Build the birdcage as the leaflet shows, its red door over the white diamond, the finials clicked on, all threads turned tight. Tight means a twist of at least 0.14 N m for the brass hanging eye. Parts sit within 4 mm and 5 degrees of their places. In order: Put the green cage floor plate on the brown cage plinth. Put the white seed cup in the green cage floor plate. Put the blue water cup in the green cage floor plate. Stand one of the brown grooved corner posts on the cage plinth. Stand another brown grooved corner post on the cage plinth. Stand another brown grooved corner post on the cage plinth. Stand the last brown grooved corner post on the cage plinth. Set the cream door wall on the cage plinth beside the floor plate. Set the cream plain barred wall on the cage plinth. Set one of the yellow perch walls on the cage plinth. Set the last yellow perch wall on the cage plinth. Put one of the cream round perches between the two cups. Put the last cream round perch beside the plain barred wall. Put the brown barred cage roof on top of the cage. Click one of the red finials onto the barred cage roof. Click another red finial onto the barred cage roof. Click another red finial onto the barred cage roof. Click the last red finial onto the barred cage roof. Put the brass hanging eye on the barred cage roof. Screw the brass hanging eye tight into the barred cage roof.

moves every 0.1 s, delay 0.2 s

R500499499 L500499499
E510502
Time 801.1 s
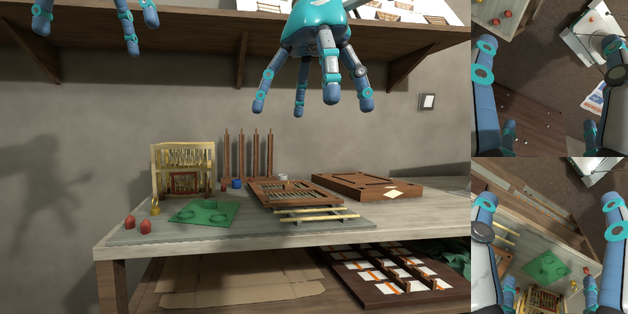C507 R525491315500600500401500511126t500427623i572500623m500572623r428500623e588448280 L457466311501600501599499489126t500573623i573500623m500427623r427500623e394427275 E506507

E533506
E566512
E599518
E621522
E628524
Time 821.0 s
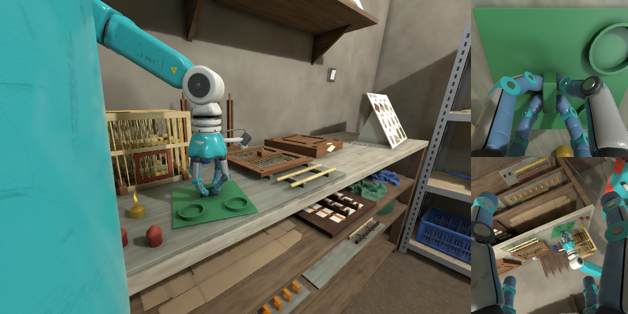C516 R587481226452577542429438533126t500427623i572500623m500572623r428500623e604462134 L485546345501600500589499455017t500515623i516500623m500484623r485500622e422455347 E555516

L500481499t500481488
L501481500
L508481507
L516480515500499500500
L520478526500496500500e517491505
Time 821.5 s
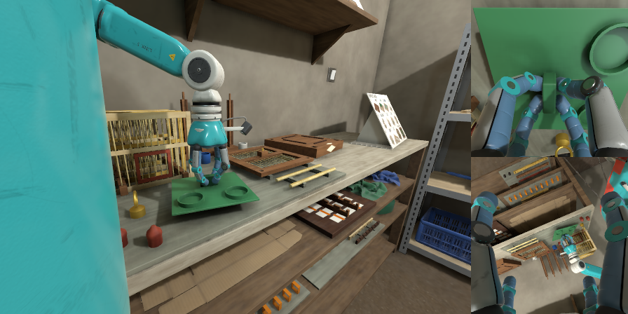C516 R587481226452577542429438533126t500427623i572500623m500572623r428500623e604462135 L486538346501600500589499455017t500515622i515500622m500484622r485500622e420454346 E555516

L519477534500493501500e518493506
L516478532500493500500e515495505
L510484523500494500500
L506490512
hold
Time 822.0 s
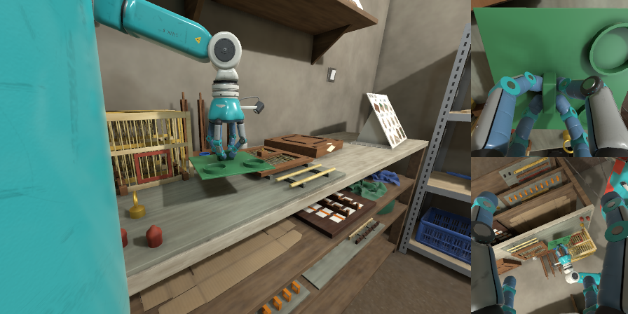C516 R587481226452577543429438533126t500427623i572500623m500572623r428500623e604462134 L495527361500600500593500464017t500515622i515500622m500484622r485500622e428451348 E555516

L499498500
hold
hold
B505500500
B513500501
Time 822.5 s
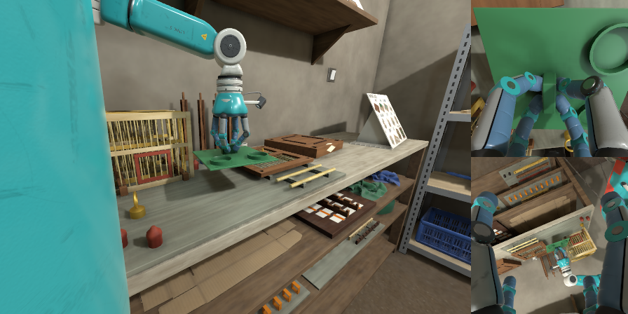C516 R587481226452577542429438533126t500427623i572500623m500572623r428500623e604462134 L496526363500600500594500465017t500515622i515500622m500484622r485500622e428451348 E555516

B521500501
R502499501500500501500 B529500502
B537500503
B545500503
R500500500 B551500504
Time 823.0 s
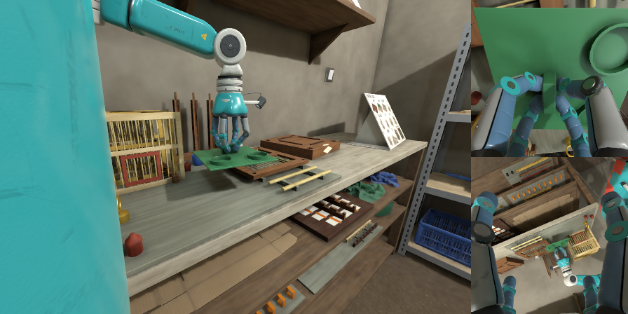C516 R587481226452577543429438533126t500427623i572500623m500572623r428500623e604462135 L496526363500600500594500465017t500515622i515500622m500484622r485500622e428451349 E555516

B557501504
B563501504
B566501501
B568501501
B570501501
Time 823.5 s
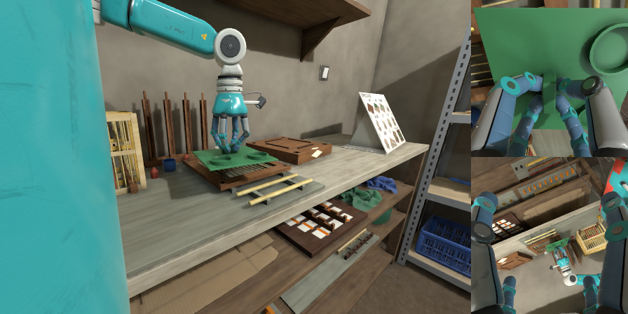C516 R587481226452577543429437533126t500427623i572500623m500572623r428500623e607462136 L496526363500600500594500465017t500515622i515500622m500484622r485500622e431451350 E555516

B569501501
B568501501
B566501500
B563501500
B557501500
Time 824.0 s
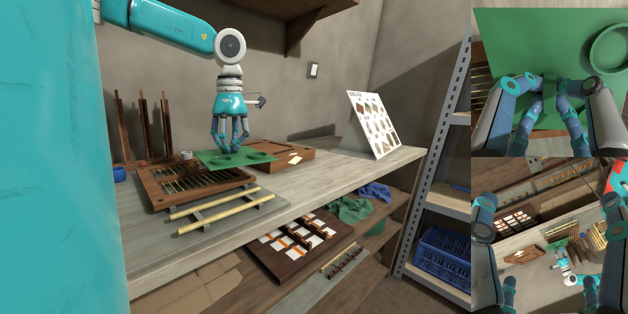C516 R587481226452577543429437533126t500427623i572500623m500572623r428500623e607462136 L496526363500600500594500465017t500515622i515500622m500484622r485500622e431451350 E555516

B552501499
B545501498
B538501497
B530501496
B521501494
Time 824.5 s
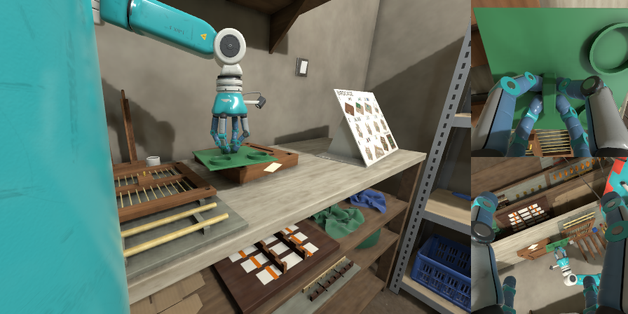C516 R587481226452577543430437533126t500427623i572500623m500572623r428500623e605462135 L496526363500600500594500465017t500515622i515500622m500484622r485500622e429451349 E555516

B512501494
hold
hold
hold
hold
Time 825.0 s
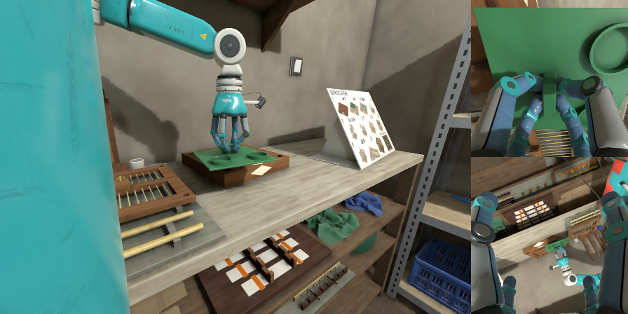C516 R587481226452577542430437533126t500427623i572500623m500572623r428500623e603462134 L496526363500600500594500465017t500515622i515500622m500484622r485500622e428451348 E555516

hold
L500497514500498500500
L500495529500495500500
L501497542500492500500
L502499550500491500500
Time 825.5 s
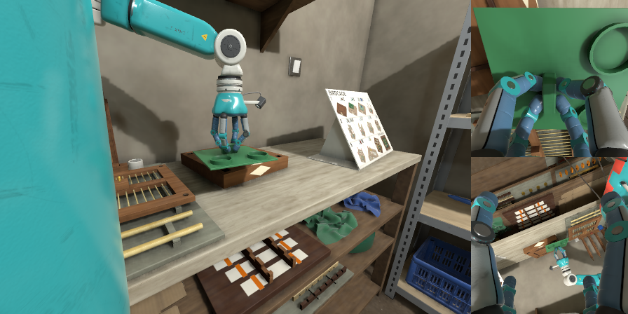C516 R587481226452577543429437533126t500427623i572500623m500572623r428500623e604462135 L496525367500600500595500467017t500515622i515500622m500484622r485500622e430451349 E555516

L501504552500490500500
L500510552500490500500
L498514550501492500500t500482489i471499479m501529479r528499480
L497514547501493500500i471499479m501529479r528499480
L496511539501496500500i471499479m501529479r528499480
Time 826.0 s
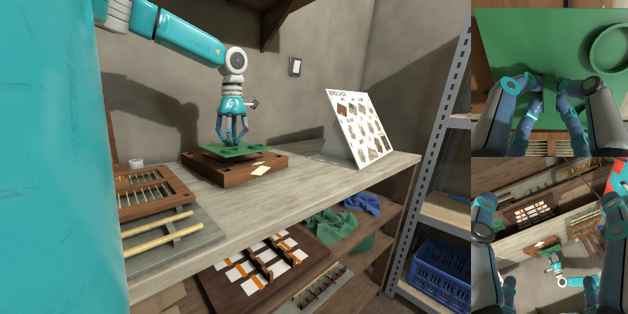C516 R587481226452577543429437533126t500427623i572500623m500572623r428500623e604462134 L497529394500600499599500484017t500515622i515500622m500484622r485500622e443455354 E555516

L496508529502499500500i471499479m501529479r528499480e522510505
L497503515i471499479m501529479r528499480
L499499505501500500500i471499479m501529479r528499480
L499498500i471499479m501529479r528499480
Li471499479m501529479r528499480
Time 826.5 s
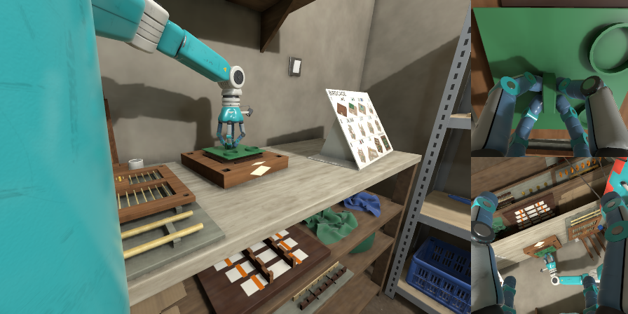C516 R587481226452577543429437533126t500427623i572500623m500572623r428500623e604462134 L495534410499600501599501489017t500515622i515500622m500484622r485500622e452460355 E555516

Li471499479m501529479r528499480
L499502499i471499479m501529479r528499480
L499505499i471499479m501529479r528499480
L500507499i471499479m501529479r528499480
L500507500i471499479m501529479r528499480
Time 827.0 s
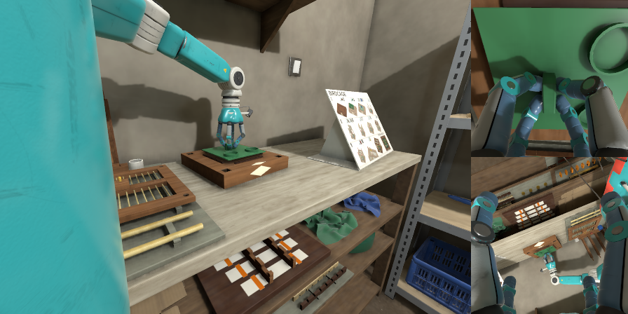C516 R587481226452577543429437533126t500427623i572500623m500572623r428500623e604462134 L495536410499600501599501489017t500515622i515500622m500484622r485500622e452461356 E555516

L499504500i471499479m501529479r528498480
Li471498480m501529479r528498480
Li471498479m501529479r528498480
Li471498479m501529479r528498480
Lt500486493i477499486m501523486r522499487
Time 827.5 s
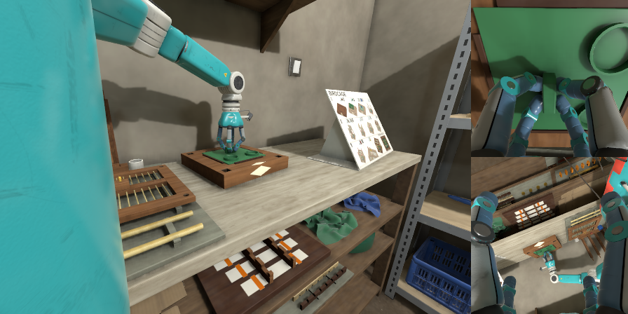C516 R587481226452577543429437533126t500427623i572500623m500572623r428500623e604462134 L495538410499600501599501489017t500515622i515500622m500484622r485500622e452462356 E555516

Lt500495498i492500496m500508496r508500496
Lt500501500i501500500m500499500r499500500
Lt500502500i502500500m500498500r498500500
Lt500503500i503500500m500497500r497500500
Lt500504500i504500500m500496500r496500500
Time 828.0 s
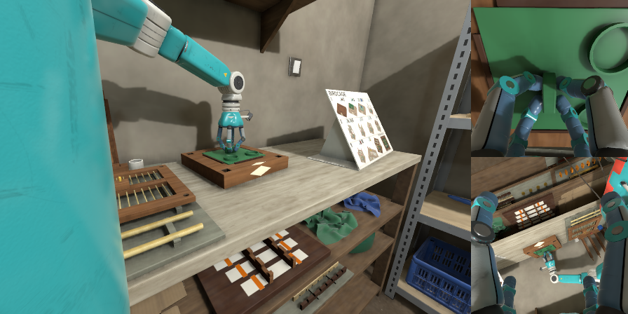C516 R587481226452577543429437533126t500427623i572500623m500572623r428500623e604462134 L495538410499600501599501489021t500517623i517500623m500482623r483500623e452462356 E555516

Lt500513500i513500500m500487500r486500500
Lt500518499i516500500m500484500r481500500
Lt500512500i512500500m500488500r487500500
Lr494500500
L500497499
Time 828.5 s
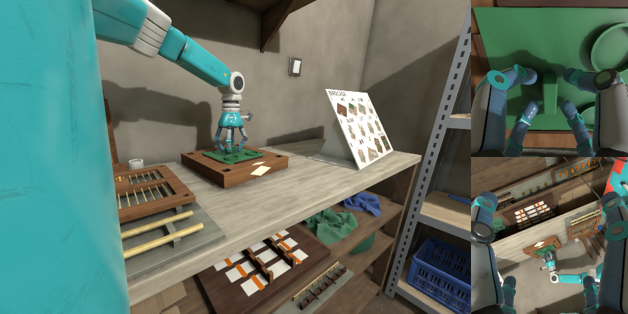C516 R587481226452577543429437533126t500427623i572500623m500572623r428500623e604462134 L495538410499600501599501489052t500534622i531500623m500468623r467500623e452462356 E555516

L499485499
L495473499
L479472494
L462480489
L451491487499500501500
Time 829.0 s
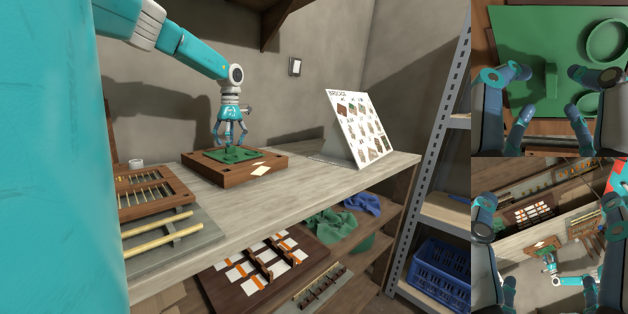C516 R587481226452577543430437533126t500427623i572500623m500572623r428500623e604462134 L492530409499600501599501489054t500534623i534500623m500466623r466500623e446457355 E555516

L448499486
L448505486498501502500
L448507486497502503500
L448507486496503504500
L448506487495504506500
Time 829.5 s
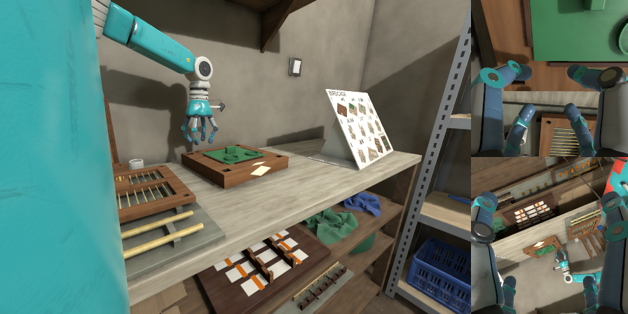C516 R587481226452577543429437533126t500427623i572500623m500572623r428500623e604462134 L464530402496600499599504488054t500534623i534500623m500466623r466500623e423455348 E555516

L448506487494504507500
L449506487494504507500
L449505486496503505500
L453505486498502502500
L461505487e478502483
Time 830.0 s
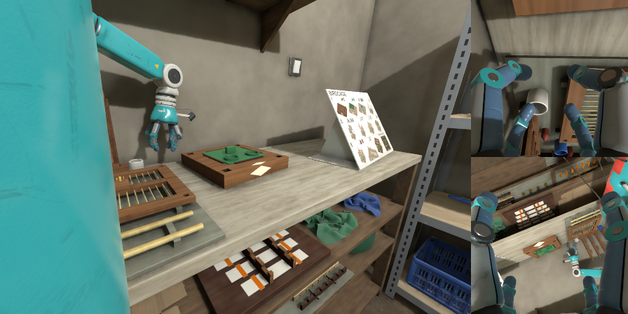C516 R587481226452577543429437533126t500427623i572500623m500572623r428500623e604462134 L436534394485598490597513480054t500534623i534500623m500466623r466500623e410455340 E555516

L472505489
L485503493
hold
hold
hold
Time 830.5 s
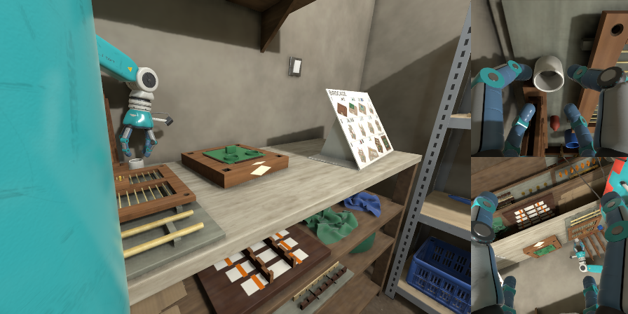C516 R587481226452577543429437533126t500427623i572500623m500572623r428500623e604462134 L423536390484598490597513479054t500534623i534500623m500466623r466500623e403455335 E555516

hold
hold
L501499501
hold
hold
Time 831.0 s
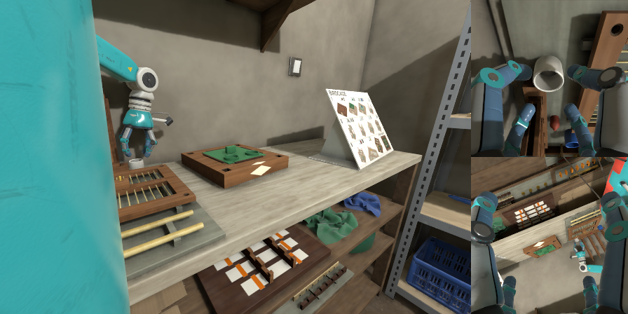C516 R587481226452577543429437533126t500427623i572500623m500572623r428500623e604462134 L423536390484598490597513479054t500534623i534500623m500466623r466500623e403455335 E555516

hold
L499507499
L499516499
L499519500
L499518500
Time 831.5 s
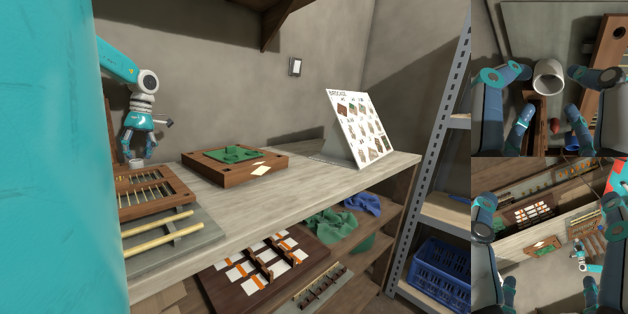C516 R587481226452577543429437533126t500427623i572500623m500572623r428500623e604462134 L423538390484598490597513479054t500534623i534500623m500466623r466500623e404455335 E555516

L500510499501500500500
hold
L499499500
hold
Lt500496500i497500500m500503500r503500500
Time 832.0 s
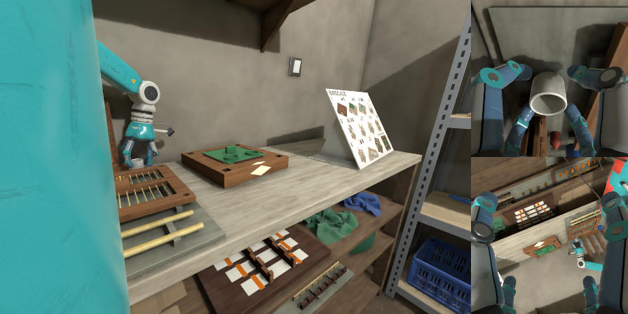C516 R587481226452577543429437533126t500427623i572500623m500572623r428500623e604462134 L423545390484598490597514479054t500534623i534500623m500466623r466500623e406456338 E555516

L498499499i496500500m500504500r504500500
L497499498t500496500
L496499497t500496500i496500500m500504500r504500500
L497499497t500496500i496500500m500504500r504500500
L497499497t500496500i496500500m500503500r504500500
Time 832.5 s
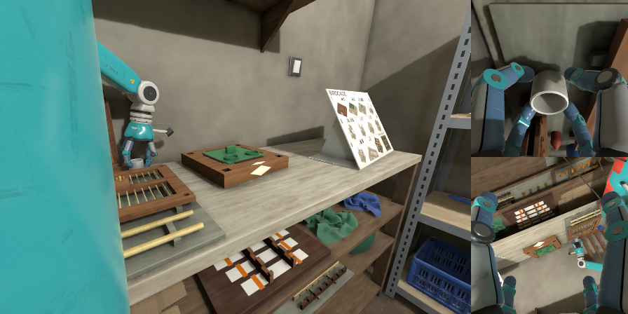C516 R587481226452577543429437533126t500427623i572500623m500572623r428500623e604462134 L422545390484598490597514479044t500529623i530500623m500471622r470500623e406456337 E555516

Lt500496500i496500500m500503501r504500500
L499499499t500496500i496500500m500503501r504500500
Lt500501500i496500500m500498501r504500500
Lt500499500i499500500m500500501r501500500
Lt500493497i493500497m500507497r508500497
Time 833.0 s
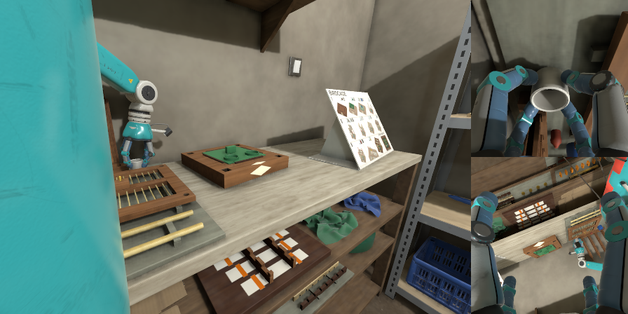C516 R587481226452577543429437533126t500427623i572500623m500572623r428500623e604462134 L421544389484598490597514479037t500526623i525500623m500475623r474500623e405455337 E555516

L499498500t500487495i486500494m500515494r515500494
L499491500t500485494i481500491m500519491r520500491
L500482500t500488496i485500494m500516494r516500494
L500479499t500491496i488500495m500513495r512500495
L502480500
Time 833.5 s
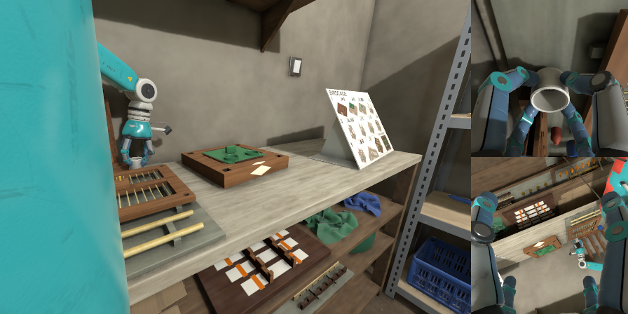C516 R587481226452577543429437533126t500427623i572500623m500572623r428500623e604462134 L421542389484598490597514479034t500524623i524500622m500476622r476500622e405455336 E555516

L513486501t500491496
L525492501500499500500
L537493502500494501500
L544491503499489501500
L548490503499485500500
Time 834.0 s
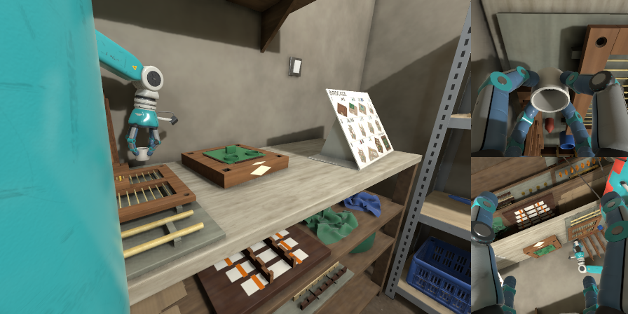C516 R587481226452577543429437533126t500427623i572500623m500572623r428500623e604462134 L429535389484598490597514481034t500524623i524500622m500476622r475500622e404455335 E555516

L548490502500483500500
L548490500501483500500
L548489500501483500500
L547489499500482499500e528495513
L547490498500482499500e529495512
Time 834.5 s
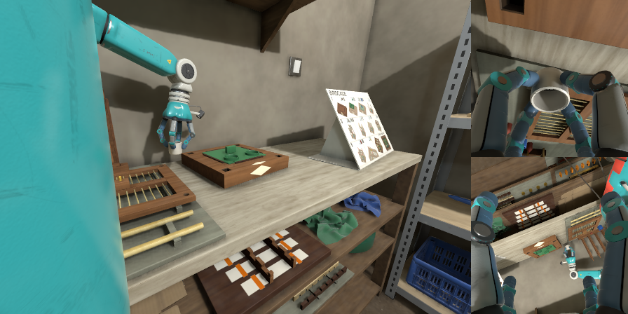C516 R587481226452577543429437533126t500427623i572500623m500572623r428500623e604462134 L458529390488598485598514513034t500524623i524500622m500476622r476500622e419455346 E555516

L548493499500483500500
L546500499500483500500
L545503501500483500500
L542505501500484500500
L535506502501489500500
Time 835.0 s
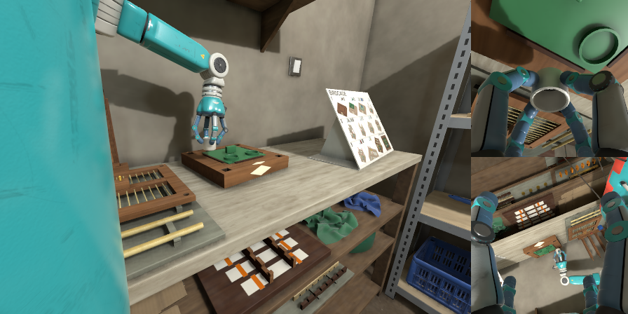C516 R587481226452577543429437533126t500427623i572500623m500572623r428500623e604462134 L484528390494598482588514545034t500524623i524500622m500476622r476500622e437454352 E555516

L525506502501495500500
L513504501
L504500500500500499500
hold
hold
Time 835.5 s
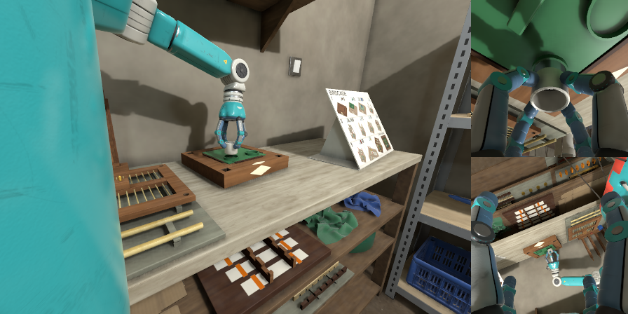C516 R587481226452577543429437533126t500427623i572500623m500572623r428500623e604462134 L496531391496598482583513554034t500524623i524500622m500476622r476500622e447456354 E555516

hold
L499499500
hold
L498499500
hold
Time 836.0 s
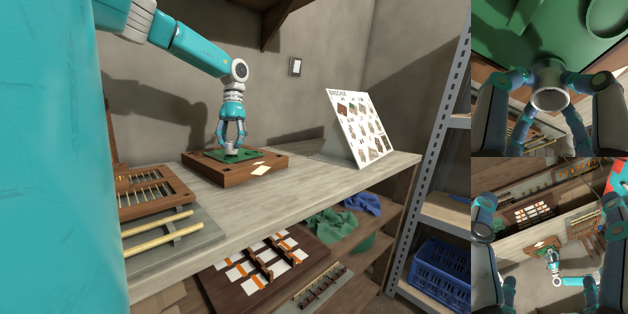C516 R587481226452577543429437533126t500427623i572500623m500572623r428500623e604462134 L496531391496598482583513554034t500524623i524500622m500476622r476500622e446456354 E555516

hold
hold
L500500499
L500502499501500499500
L500504499
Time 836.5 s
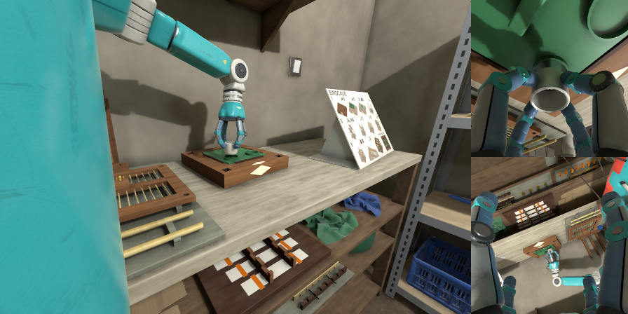C516 R587481226452577543429437533126t500427623i572500623m500572623r428500623e604462134 L496531391496598482583513554034t500524623i524500622m500476622r476500622e446456354 E555516

L499505499
L499507499
L500507500
L500504500
hold
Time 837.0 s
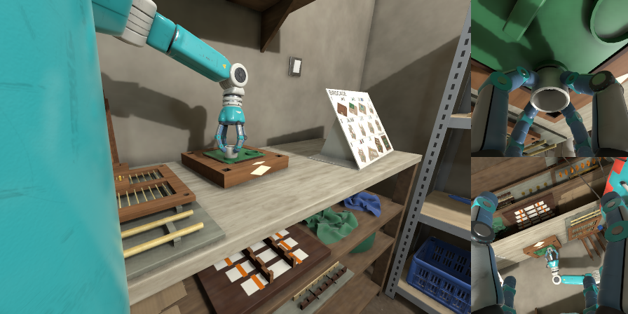C516 R587481226452577543429437533126t500427623i572500623m500572623r428500623e604462134 L496535391497598483583512554034t500524623i524500622m500476622r476500622e446457355 E555516

hold
Lt500495499i494500498m500507498r507500498
Lt500499500i499500500m500501500r501500500
Lt500502500i501500500m500499500r499500500
Lt500503500i503500500m500497500r497500500
Lt500504500i504500500m500496500r496500500
Lt500506500i507500500m500493500r493500500
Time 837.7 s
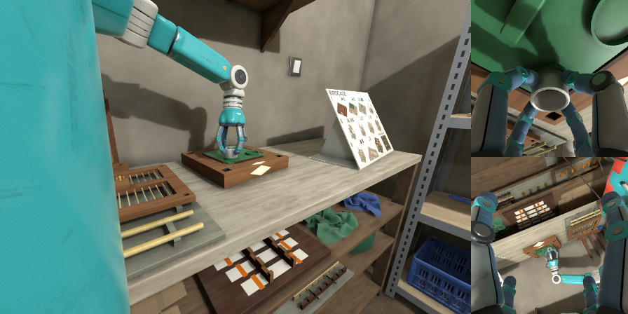C516 R587481226452577543429437533126t500427623i572500623m500572623r428500623e604462134 L496535391497598483584512554038t500526623i525500622m500475623r474500623e447458355 E555516

Lt500505500
Lt500504500m500495500
hold
Li502500500
L499492499
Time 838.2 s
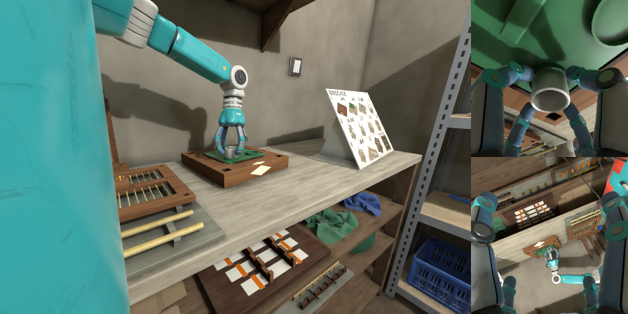C516 R587481226452577543429437533126t500427623i572500623m500572623r428500623e604462134 L496535391497598483583512554051t500532623i532500622m500468623r467500623e447458355 E555516

L499480499
L491474499501503500500
L477475500502508499500
L464483498502513497500
L455494494503515497500
